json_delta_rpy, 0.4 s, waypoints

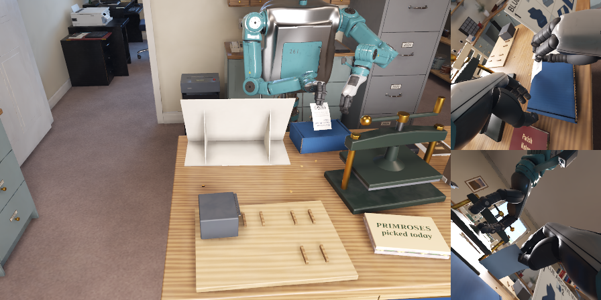R 544 -53 184, 83 -22 -51, 53 4 84, 0, tips 15 42 123, 21 53 125, 4 54 125. L 567 57 169, -15 14 -98, -70 68 21, 33, tips 15 -23 125, 21 -70 125, 4 -71 125. Base. Camera 1755 -609 755, -84 11 -53, 14 99 -1

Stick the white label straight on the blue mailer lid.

{"right": {"position": {"x": 1.1, "y": 0.6, "z": -27.3}, "rotation": {"roll": 0.9, "pitch": -0.2, "yaw": -2.1}, "thumb": {"thumb_x": 0.2, "thumb_y": 7.6, "thumb_z": -2.9}, "index": {"index_x": -0.4, "index_y": -5.0, "index_z": -2.0}, "middle": {"middle_x": 0.1, "middle_y": -2.0, "middle_z": -1.0}}, "left": {"position": {"x": 3.8, "y": -12.3, "z": -5.8}, "thumb": {"thumb_x": 0.0, "thumb_y": -0.3, "thumb_z": -0.5}, "index": {"index_x": 0.0, "index_y": 0.4, "index_z": 0.5}, "middle": {"middle_x": 0.0, "middle_y": 0.5, "middle_z": 0.5}}, "base": {"forward": 0.3, "left": 0.0, "turn_left": 0.0}}
